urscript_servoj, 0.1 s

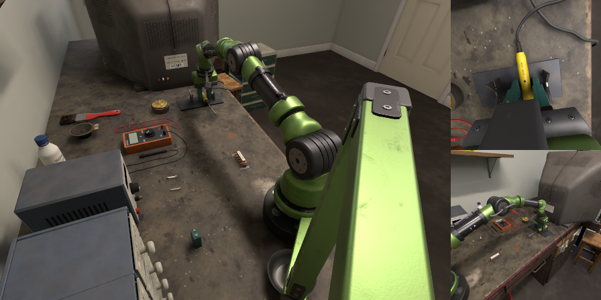R joints 39 67 -6 42 -13 67 -17, 487 -431 25, 17 -17 -97, -71 -71 0, 29. Camera 14 423 555, 30 -70 -65, -92 -40 0
servoj([0.6806, 1.1675, -0.1082, 0.7400, -0.2202, 1.1693, -0.2911])
rq_move(177)

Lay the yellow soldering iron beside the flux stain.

rq_move(255)
